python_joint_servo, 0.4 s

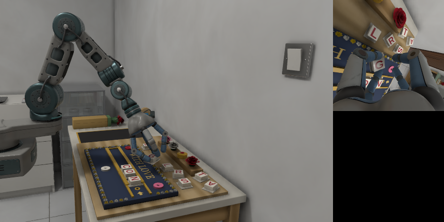R joints -12 26 13 134 18 2 78, 590 -165 107, 40 -42 -82, -22 -91 36, 44, tips 0 -35 157, 27 0 155, 0 28 155, -36 0 157. Torso joints 562. Camera 271 -1071 484, 35 91 -22, 93 -36 3
arm.servo_j([-0.205, 0.449, 0.234, 2.341, 0.316, 0.030, 1.368])
arm.gripper.move(0.044)
arm.move_thumb(0.000, -0.035, 0.157)
arm.move_index(0.027, 0.000, 0.155)
arm.move_middle(0.000, 0.028, 0.155)
arm.move_ring(-0.036, 0.000, 0.157)
torso.move(0.562)

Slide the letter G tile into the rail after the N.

arm.servo_j([-0.183, 0.566, 0.276, 2.295, 0.455, 0.121, 1.637])
arm.gripper.move(0.049)
arm.move_thumb(0.000, -0.034, 0.157)
arm.move_index(0.032, 0.000, 0.156)
arm.move_middle(0.000, 0.033, 0.157)
arm.move_ring(-0.034, 0.000, 0.156)
